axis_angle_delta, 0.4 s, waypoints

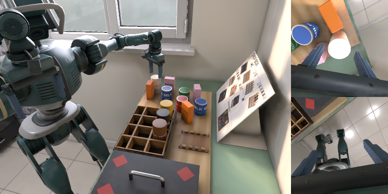R 313 -161 342, 0 0 -100, 0 -100 0, 110. L 227 505 134, 0 0 -100, -95 33 0, 73. Base. Camera 832 -353 638, -53 66 -53, 80 60 -5

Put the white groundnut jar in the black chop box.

right position: 0.0 0.0 0.0
left position: 0.1 -0.1 -4.7; rotation: 0.23 0.97 -0.09 0.4
base: 0.0 0.0 0.0
